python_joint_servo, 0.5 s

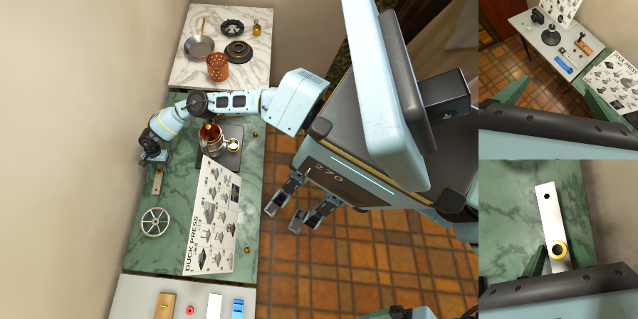R joints 44 67 -66 38 -48 52 -87, 376 -680 777, 36 23 -91, 54 -84 0, 50. L joints 95 56 -51 131 -101 90 46, 420 201 1247, 61 -28 -74, -42 -91 0, 110. Torso joints 507. Base. Camera 430 -152 1801, -30 -22 -93, -58 81 0
right.servo_j([0.775, 1.168, -1.159, 0.662, -0.835, 0.904, -1.526])
right.gripper.move(0.050)
left.servo_j([1.655, 0.982, -0.884, 2.292, -1.757, 1.579, 0.811])
left.gripper.move(0.110)
torso.move(0.507)
base.move(0.000, 0.000, 0.000)

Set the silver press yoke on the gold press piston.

right.servo_j([0.773, 1.168, -1.158, 0.663, -0.834, 0.905, -1.526])
right.gripper.move(0.026)
